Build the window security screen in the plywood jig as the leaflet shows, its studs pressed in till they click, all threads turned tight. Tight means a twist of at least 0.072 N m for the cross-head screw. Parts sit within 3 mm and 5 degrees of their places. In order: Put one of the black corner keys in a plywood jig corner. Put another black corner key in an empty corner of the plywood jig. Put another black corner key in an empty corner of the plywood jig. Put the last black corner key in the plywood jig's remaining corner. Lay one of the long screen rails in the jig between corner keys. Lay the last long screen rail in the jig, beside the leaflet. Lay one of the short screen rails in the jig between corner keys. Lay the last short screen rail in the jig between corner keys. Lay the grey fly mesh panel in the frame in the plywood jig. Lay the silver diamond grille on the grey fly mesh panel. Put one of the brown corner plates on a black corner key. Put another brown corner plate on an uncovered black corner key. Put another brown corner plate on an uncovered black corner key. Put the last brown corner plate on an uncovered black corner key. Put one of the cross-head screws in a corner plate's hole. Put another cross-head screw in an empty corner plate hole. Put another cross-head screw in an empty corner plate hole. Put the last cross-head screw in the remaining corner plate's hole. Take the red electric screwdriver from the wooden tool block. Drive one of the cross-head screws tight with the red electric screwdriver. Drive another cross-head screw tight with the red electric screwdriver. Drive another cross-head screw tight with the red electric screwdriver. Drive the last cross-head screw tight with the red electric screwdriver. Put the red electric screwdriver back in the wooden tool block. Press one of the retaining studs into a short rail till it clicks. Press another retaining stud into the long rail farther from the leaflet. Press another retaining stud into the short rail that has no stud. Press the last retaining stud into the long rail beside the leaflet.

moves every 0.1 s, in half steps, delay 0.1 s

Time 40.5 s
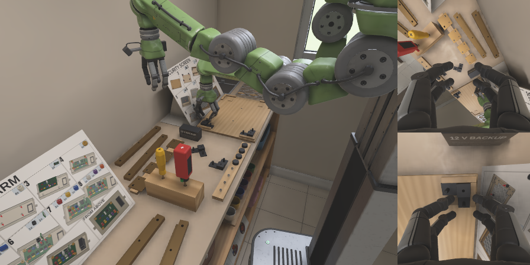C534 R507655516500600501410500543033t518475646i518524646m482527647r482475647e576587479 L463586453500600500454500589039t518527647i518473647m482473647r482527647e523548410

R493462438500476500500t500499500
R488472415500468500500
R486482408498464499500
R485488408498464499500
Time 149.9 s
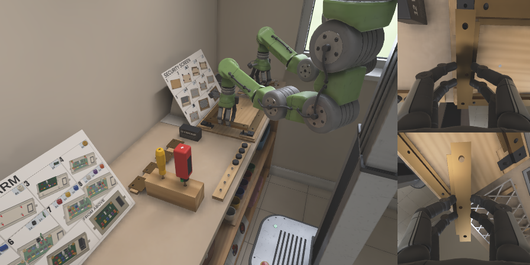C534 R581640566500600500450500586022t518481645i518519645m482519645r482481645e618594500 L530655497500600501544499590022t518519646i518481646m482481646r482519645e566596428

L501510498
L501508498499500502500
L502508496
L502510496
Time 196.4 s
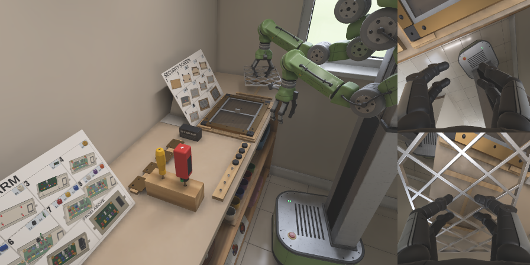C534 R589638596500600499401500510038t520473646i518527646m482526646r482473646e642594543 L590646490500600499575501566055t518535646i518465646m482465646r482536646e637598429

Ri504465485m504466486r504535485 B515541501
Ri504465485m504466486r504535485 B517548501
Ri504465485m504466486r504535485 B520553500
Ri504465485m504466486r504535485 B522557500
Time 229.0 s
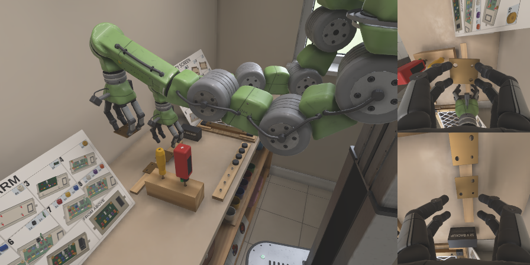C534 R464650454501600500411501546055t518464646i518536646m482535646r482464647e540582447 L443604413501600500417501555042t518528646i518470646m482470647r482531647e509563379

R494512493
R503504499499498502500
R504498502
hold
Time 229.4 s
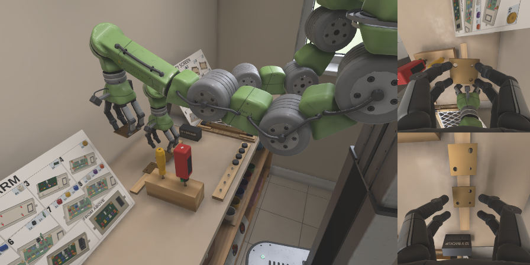C534 R462652452500600500410500543055t518464646i518536646m482535646r482464647e539583447 L443604413501600500417501555042t518528646i518470646m482470647r482531647e509563379

hold
hold
hold
hold
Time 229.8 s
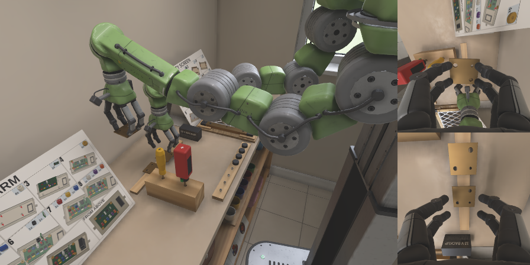C534 R462652452500600500410500543055t518464646i518536646m482535646r482464647e539583447 L443604413501600500417501555042t518528646i518470646m482470647r482531647e509563379

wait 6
R502498501
hold
hold
hold
R504522500
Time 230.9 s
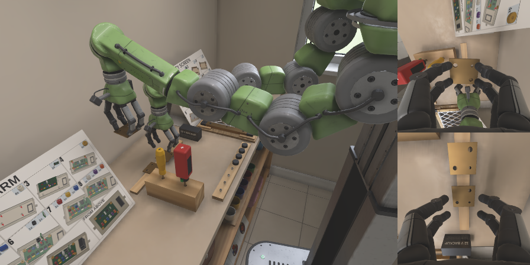C534 R462652453500600500410500543055t518464646i518536646m482535646r482464647e539583447 L443604413501600500417501555042t518528646i518470646m482470647r482531647e509563379

R504544500
R503542499
R501528498
R503520499
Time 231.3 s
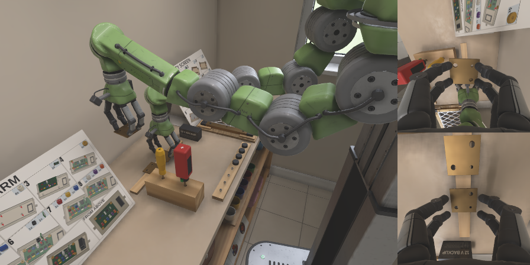C534 R462660453500600500410500543055t518464646i518536646m482535646r482464647e539586447 L443604413501600500417501555042t518528646i518470646m482470647r482531647e509563379

R504514500
R503508499
R503506499
hold
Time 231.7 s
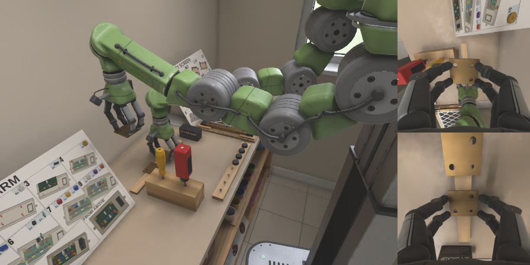C534 R462663453500600500410500543055t518464646i518536646m482535646r482464647e538587447 L443604413501600500417501555042t518528646i518470646m482470647r482531647e509563379

R503500499
Rt500503500i500497500m500497500r500503500
Rt500508500i500492500m500492500r500508500
Rt500499500i500488500m500488500r500501500
Rt500503499i500496499m500496499r500505499
Rt500508499i500491498m500491498r500512498
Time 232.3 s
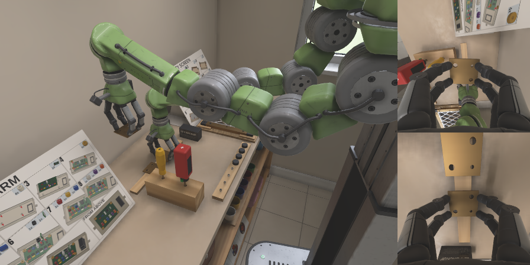C534 R462663453500600500410500543046t518467647i518529647m482529647r482467647e538587447 L443604413501600500417501555042t518528646i518470646m482470647r482531647e509563379

Rt500510499i500492498m500491498r500513498
Rt500508499i500490498m500490498r500513498
R504504500500502500500t500507498i500488497m500488497r500515497
Rt500508498i500487497m500487497r500516497
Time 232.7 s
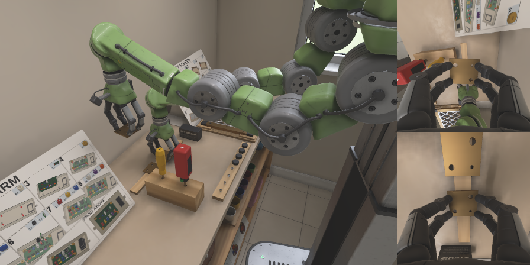C534 R462663453500600500410500543042t518471646i518529646m482529646r482468646e538587447 L443604413501600500417501555042t518528646i518470646m482470647r482531647e509563379

Rt500509497i500485496m500485496r500517496
R504502500t500510497i500484496m500484496r500519496 L505498498
R504492500t500511497i500483495m500482495r500520495 L513498495500492500500
R504478500t500512497i500481495m500481495r500521495 L522498490500484500500
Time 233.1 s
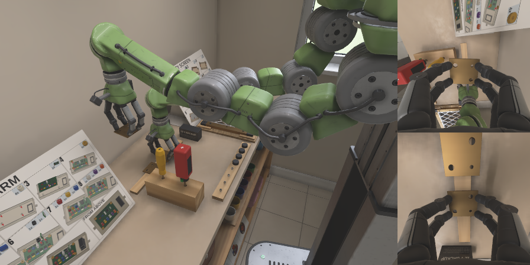C534 R462663453500600500410500544042t518471646i518529646m482529646r482469646e539587447 L443604413501600500416501555042t518528646i518470646m482470647r482531647e510563379

R503462499t500513496i500480494m500480494r500523494e497494501 L533498484499478502500e525508487
R505452498500498500500t500514496i500479494m500478493r500524493e497500501 L544498480499474502500e534504482
R510442498500488500500i500478493r500525493 L550498476500470500500
R514438498500478500500 L551500475501466498500
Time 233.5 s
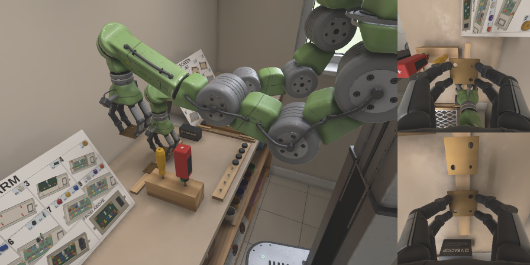C534 R462654453500600500410500543042t518471646i518529646m482529646r482469646e540586447 L450603410499600500408499539042t518528646i518470646m482470647r482531647e518566375

R519444497500472500500 L550500476499466497500
R521458498500468500500 L547500477499468497500
R521468498501466498500 L544500480498470499500
R521474498501466498500 L538500484498474499500
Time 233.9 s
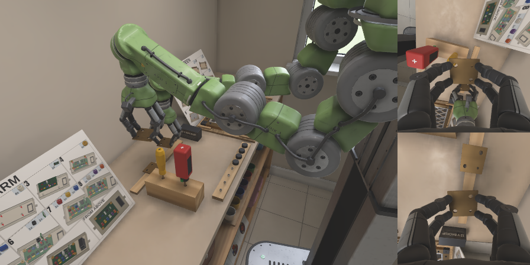C534 R466644452499600500402499522042t518471646i518529646m482529646r482469646e544585446 L461603405499600501401499515042t518528646i518470646m482470647r482531647e526569371

R521478496500466500500 L527500488499482497500
R521482498500466500500 L519500491499488497500
R519484497499470497500 L511500494
R516486498501474498500
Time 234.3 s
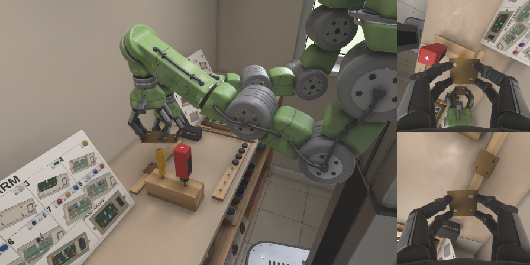C534 R470639452499600500400499497042t518471646i518529646m482529646r482469647e548585446 L466604402500600500400500503042t518528646i518470646m482470647r482531647e530569369

R512488499500482500500
R507490499500488500500
R506494501
hold
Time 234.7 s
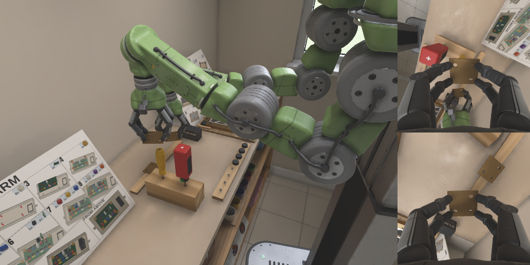C534 R472637452500600500401500484042t518471646i518529646m482529646r482469647e549585446 L466604402500600500400500503042t518528646i518470646m482470647r482531647e530569369

hold
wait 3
L504498502
hold
R503498499500498500500
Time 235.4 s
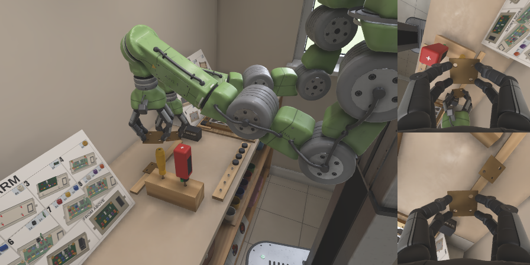C534 R472637452500600500401500484042t518471646i518529646m482529646r482469647e549585446 L466604403500600500400500503042t518528646i518470646m482470647r482531647e530569369

hold
R503498499500500500500
B500499499
B499492492
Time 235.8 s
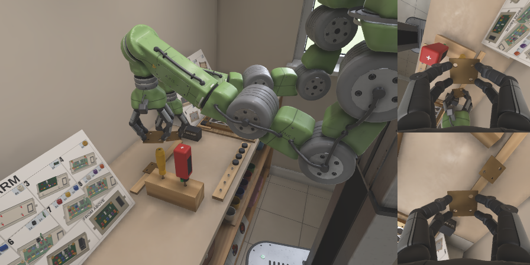C534 R472637452500600500401500484042t518471646i518529646m482529646r482469647e549585446 L466604403500600500400500503042t518528646i518470646m482470647r482531647e530569370

B497479479
B495465465
B493455455
B492452450
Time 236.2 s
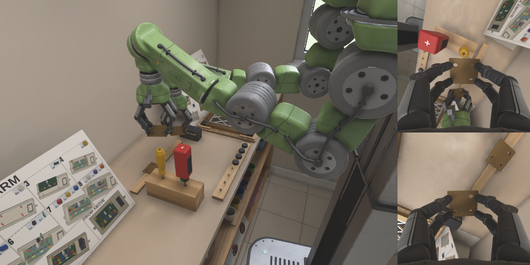C534 R480637470500600501400500491042t518471646i518529646m482529646r482469647e560585464 L470604421500600501401500510042t518528646i518470646m482470647r482531647e534569389

B493454453
B494463462
B496476475
B498490488
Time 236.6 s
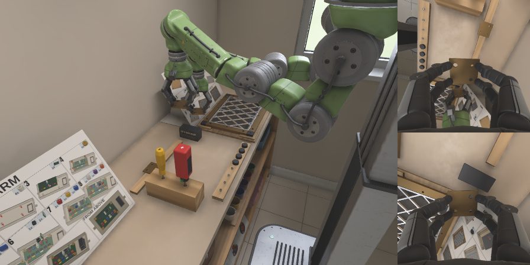C534 R501638506499600499400499504042t518471646i518529646m482529646r482469647e575585483 L485603459500600499403500523042t518528646i518470646m482470647r482531647e541569412

B501491489
B502479478
B503465463
B503455453
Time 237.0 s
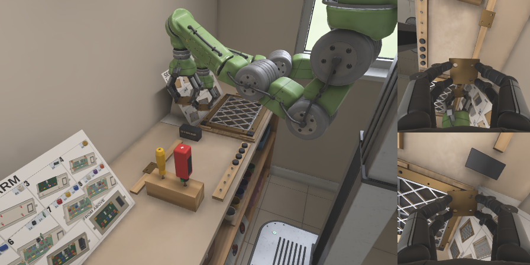C534 R506637513501600502400501509042t518471646i518529646m482529646r482469647e582585494 L487604466501600501404500528042t518528646i518470646m482470647r482531647e543569425

B502451449
B502454453
B502464462
B501478476
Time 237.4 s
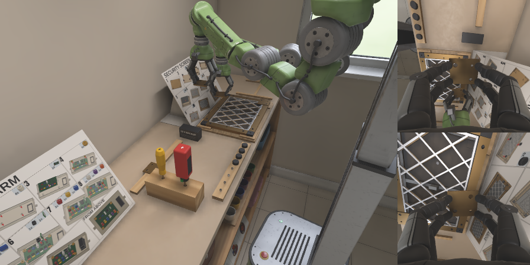C534 R533638552499600499403500524042t518471646i518529646m482529646r482469647e602585515 L508604510499600498409500542042t518528646i518470646m482470647r482531647e554569453

hold
hold
hold
hold
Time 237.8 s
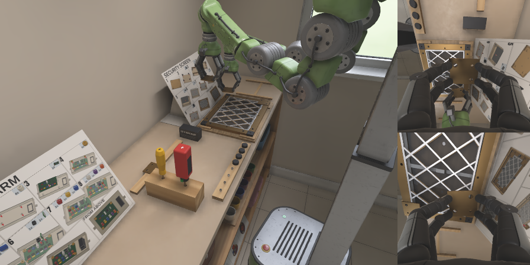C534 R536637553500600501403500526042t518471646i518529646m482529646r482469647e604585517 L510604511500600500410500544042t518528646i518470646m482470647r482531647e554569455

hold
hold
hold
hold
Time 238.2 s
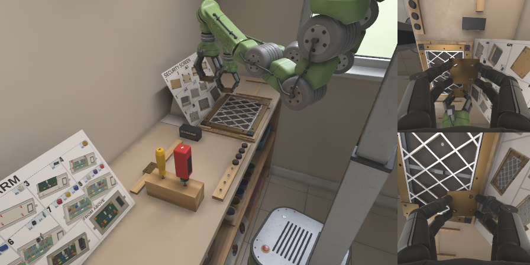C534 R537638555500600500404500526042t518471646i518529646m482529646r482469647e604585517 L511604513500600499410500544042t518528646i518470646m482470647r482531647e555569456

hold
hold
L500518496
L501542498e502528495
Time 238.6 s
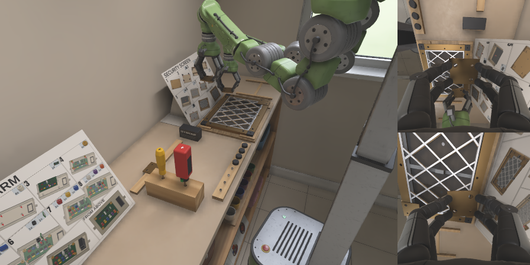C534 R536637554500600500404500526042t518471646i518529646m482529646r482469647e604585517 L510605512500600500410500544042t518528646i518470646m482470647r482531647e555570455

Re497498503 L502564496e503540493
L501576494
Re497498501 L499588493e505554489
L497592492502498501500
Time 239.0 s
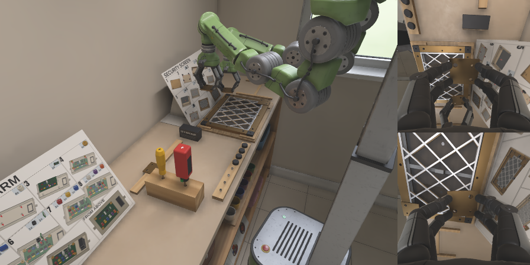C534 R537637555500600500404500526042t518471646i518529646m482529646r482469647e604585517 L510619512500600499410500544042t518528646i518470646m482470647r482531647e556580453

L499596493
L500594496
L500584496
L502568496
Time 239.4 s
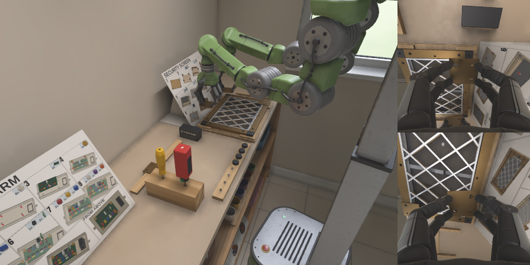C534 R537637555500600500404500526042t518471646i518529646m482529646r482469647e604584517 L509640511500600500410500544042t518528646i518470646m482470647r482531647e557592452

L501550498
L501534498
hold
L503504497
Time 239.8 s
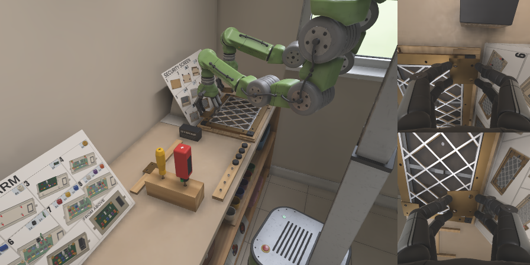C534 R537637555500600500404500526042t518471646i518529646m482529646r482469647e604584517 L509650511500600500410500544042t518528646i518470646m482470647r482531647e557596451

hold
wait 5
L501498498
hold
hold
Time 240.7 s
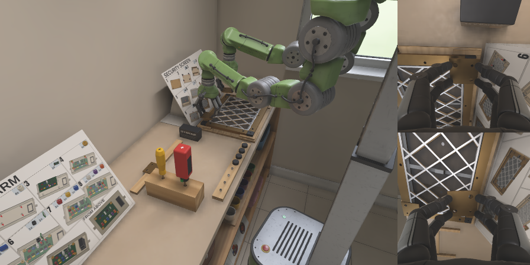C534 R537637555500600500404500526042t518471646i518529646m482529646r482469647e604584517 L509650511500600500410500543042t518528646i518470646m482470647r482531647e557596451

hold
hold
hold
L503498499
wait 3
L503500499
L502504501
L502508501
L502510501501500498500
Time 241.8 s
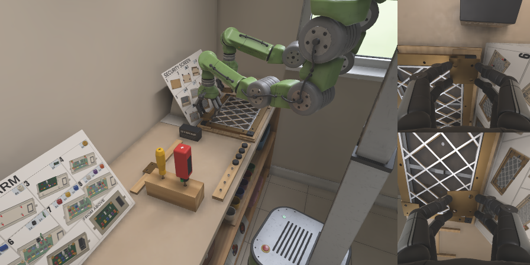C534 R537637555500600500404500526042t518471646i518529646m482529646r482469647e604584517 L509651511500600500410500543042t518528646i518470646m482470647r482531647e557597451

L504510500
L503510499
L503510499
L502508501
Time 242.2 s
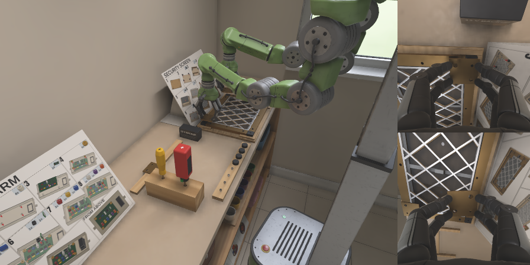C534 R537637555500600500404500526042t518471646i518529646m482529646r482469647e604584517 L510654512501600500410501543042t518528646i518470646m482470647r482531647e557598451

L502508501
L503510499
L503510499
L503508499
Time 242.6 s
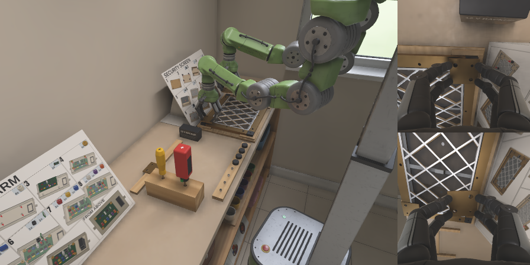C534 R537637555500600500404500526042t518471646i518529646m482529646r482469647e604584517 L510656512501600500410501544042t518528646i518470646m482470647r482531647e557599451

L501508498
L501508498
hold
hold
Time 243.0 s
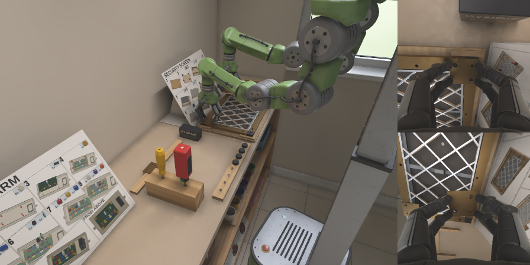C534 R537637555500600500404500526042t518471646i518529646m482529646r482469647e604584517 L510658512501600500410500543042t518528646i518470646m482470647r482531647e557599451

hold
Lt500488496i500520494m500520494r500479494
Lt500497499i500508498m500508498r500491498
Lt500505500i500497500m500497500r500502500
Lt500507500i500495500m500495500r500504500
Lt500507501i500494500m500494500r500504500
Lt500503500i500496500m500496500
hold
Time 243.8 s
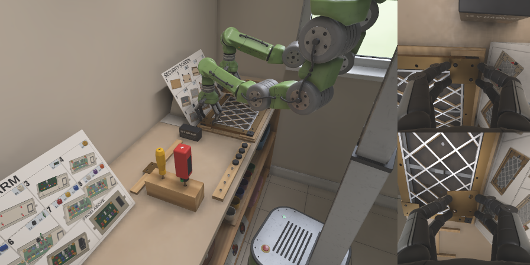C534 R537637555500600500404500526042t518471646i518529646m482529646r482469647e604584517 L510658512501600500410500543053t518535647i518466646m482466647r482534647e557599451

hold
hold
L501486498
L501472498t500501500i500499500m500499500r500501500
L497462492500496500500
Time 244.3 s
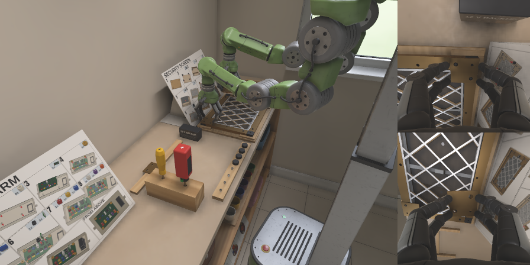C534 R537637555500600500404500526042t518471646i518529646m482529646r482469647e604584517 L510655512501600501410500544054t518535646i518465646m482465646r482535647e557598451

L490460482500492500500
L477468463500480500500r500501500
L465480447500470500500
L456486436498464499500
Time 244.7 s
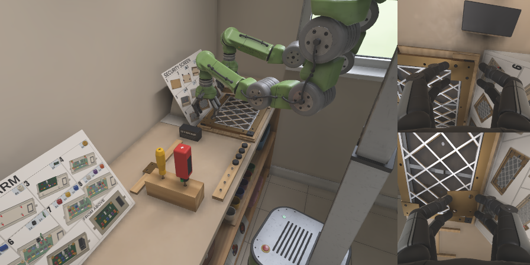C534 R537637555500600500404500526042t518471646i518529646m482529646r482469647e604584517 L505648505500600501405500530055t518535646i518465646m482465646r482536647e556597448

L453490433498464499500
L453492433500464500500
L455494434500462500500
L455494434497462501500
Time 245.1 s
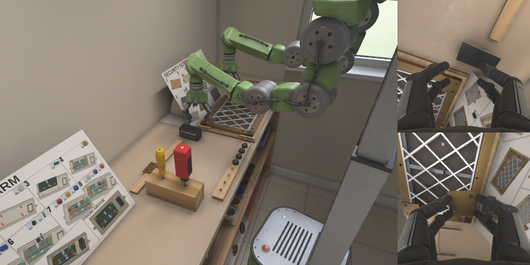C534 R536637555500600500404500526042t518471646i518529646m482529646r482469647e604584517 L494647491501600501400501503055t518535646i518465646m482465646r482536647e553597442

L455494434497462501500
L455496434500464500500
L453498433500464500500
L453498433497462501500
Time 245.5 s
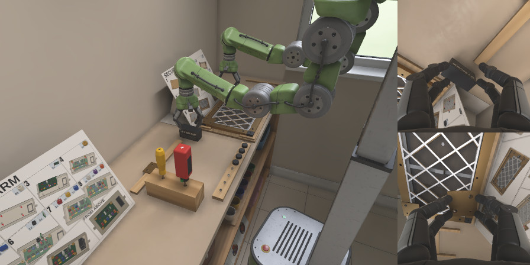C534 R537637555500600500404500526042t518471646i518529646m482529646r482469647e604584517 L484646476501600501403501475055t518535646i518465646m482465646r482536647e550598437

L455496434497462501500
L455498434500462500500
L454500436500464500500
L454500436499464502500
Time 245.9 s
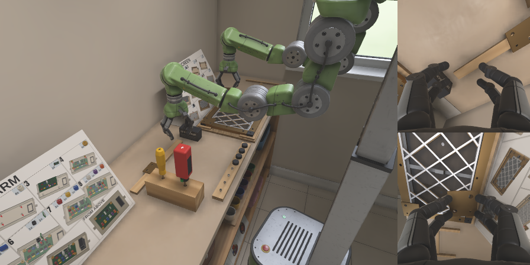C534 R536637555500600500404500526042t518471646i518529646m482529646r482469647e604584517 L474646462501600501414501449055t518535646i518465646m482465646r482536647e544597433

L455500434499462502500
L455500434499462502500
L457502435499464502500
L457504435499464502500
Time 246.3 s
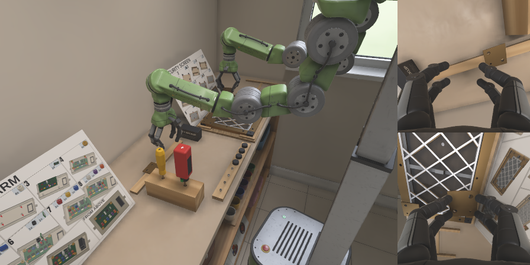C534 R536637555500600500404500526042t518471646i518529646m482529646r482469647e604584517 L463647448500600501432501427055t518535646i518465646m482465646r482536647e538597428

L456506436500464500500e467482481
Re497494501 L459506440497466501500e464484482
Re497494501 L466510449499470502500e470492484
L480516467499480502500
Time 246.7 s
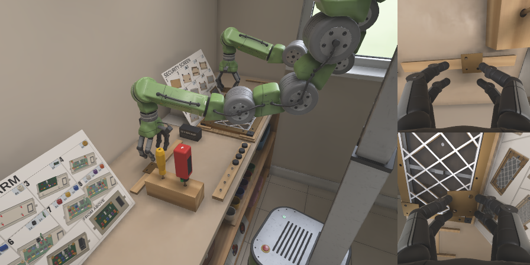C534 R536637554500600500404500526042t518471646i518529646m482529646r482469647e604584517 L454649435500600501452501412055t518535646i518465646m482465646r482536647e531594424

L490518482499490502500
L499512493
L503502499
hold
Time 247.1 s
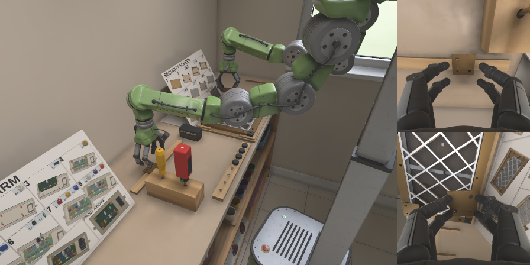C534 R536637555500600500404500526042t518471646i518529646m482529646r482469647e604584517 L453652432500600500456500410055t518535646i518465646m482465646r482536647e529595423

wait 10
L504498502
hold
L504496502
hold
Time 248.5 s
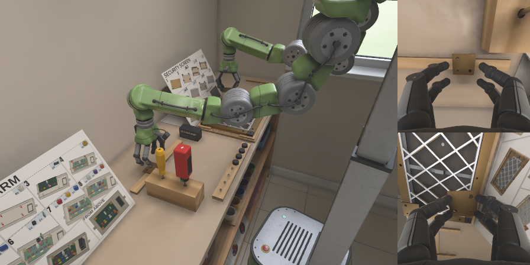C534 R536637555500600500404500526042t518471646i518529646m482529646r482469647e604584517 L453652433500600500456500410055t518535646i518465646m482465646r482536647e530595423

hold
Re497510503 L502522501e497496501
L501542503
L503540503
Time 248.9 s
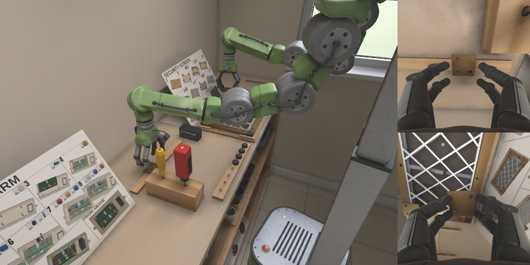C534 R537637554500600500404500526042t518471646i518529646m482529646r482469647e604585517 L453657433500600500456500410055t518535646i518465646m482465646r482536647e529595423

L502528501
L503518499
L504514500
L504508502
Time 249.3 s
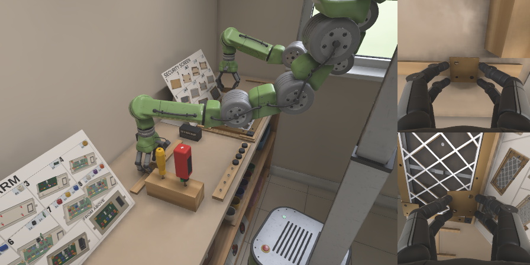C534 R536637555500600500404500526042t518471646i518529646m482529646r482469647e604585517 L452662433500600500456500410055t518535646i518465646m482465646r482536647e529597423

L504506502
L503502499500500500500
L503500499
hold
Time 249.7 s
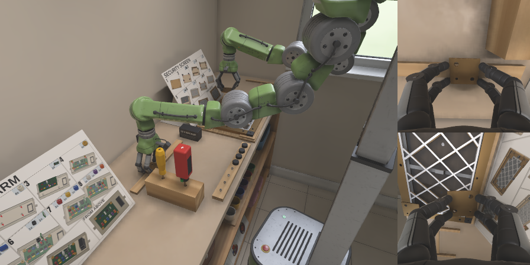C534 R536637554500600500404500526042t518471646i518529646m482529646r482469647e604585517 L452663433500600500456500410055t518536646i518465646m482465646r482536647e529597423

Lt500501501
Lt500495500i500505500m500505500
Lt500489500i500511500m500511500
Lt500501500i500512500m500512500
Lt500497499i500504499m500504499r500494499
Lt500493499i500509498m500509498r500485498
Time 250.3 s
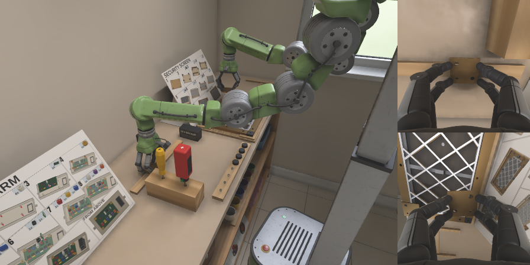C534 R537637555500600500404500526042t518471646i518529646m482529646r482469647e604585517 L452663433500600500456500410044t518533647i518473646m482473647r482536647e529597423

Lt500489498i500509497m500509497r500484497
Lt500491498i500511497m500511497r500485497
Lt500490498i500513497m500512497r500484497
Li500514496m500514496r500483496
Lt500489497i500516496m500515496r500481496
Lt500488496i500517495m500517495r500480495
L504496500t500487497i500518495m500518495r500479495
L504484500t500486496i500520494m500520494r500477494
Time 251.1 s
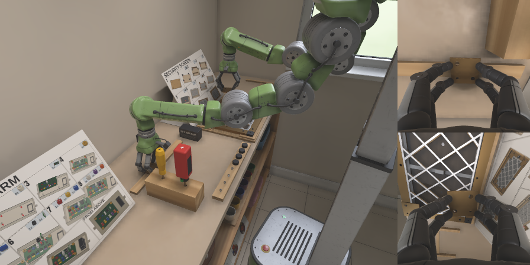C534 R537637555500600500404500526042t518471646i518529646m482529646r482469647e604585517 L452663433500600500456500410042t518529646i518472646m482472646r482532646e529597423

L504468502500502500500
R504498500 L509456504500504500500t500484496i500523493m500523493r500475493
L520456509500514500500
L532466517500526500500
